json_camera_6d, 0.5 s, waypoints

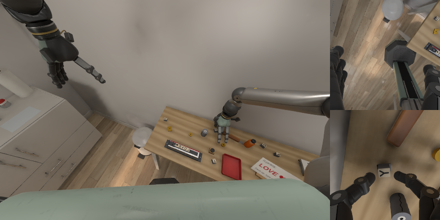R 362 128 767, 1 63 77, 1 77 -63, 30, tips 0 -26 145, 23 101 130, 0 23 146, -23 102 130. L -319 -113 419, 0 61 79, 100 -3 3, 126, tips 0 76 145, 23 -74 147, 0 -74 147, -23 -74 147. Base. Camera 726, 0 -61 -79
{"right": {"position": [0.362, 0.128, 0.767], "rotation": [1.000, -0.013, 0.003, 0.012, 0.773, -0.634], "gripper": 0.030, "thumb": [0.000, -0.026, 0.145], "index": [0.023, 0.101, 0.130], "middle": [0.000, 0.023, 0.146], "ring": [-0.023, 0.102, 0.130]}, "left": {"position": [-0.319, -0.113, 0.419], "rotation": [-0.044, -0.790, 0.611, 0.999, -0.035, 0.026], "gripper": 0.126, "thumb": [0.000, 0.076, 0.145], "index": [0.023, -0.074, 0.147], "middle": [0.000, -0.074, 0.147], "ring": [-0.023, -0.074, 0.147]}, "base": [0.000, 0.000, 0.000]}

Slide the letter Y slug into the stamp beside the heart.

{"right": {"position": [0.362, 0.136, 0.779], "rotation": [1.000, -0.012, 0.003, 0.011, 0.775, -0.632], "gripper": 0.032, "thumb": [0.000, -0.026, 0.145], "index": [0.023, 0.103, 0.129], "middle": [0.000, 0.024, 0.147], "ring": [-0.023, 0.102, 0.129]}, "left": {"position": [-0.319, -0.113, 0.419], "rotation": [-0.044, -0.790, 0.611, 0.999, -0.036, 0.025], "gripper": 0.126, "thumb": [0.000, 0.076, 0.145], "index": [0.023, -0.074, 0.147], "middle": [0.000, -0.074, 0.147], "ring": [-0.023, -0.074, 0.147]}, "base": [0.000, 0.000, 0.000]}
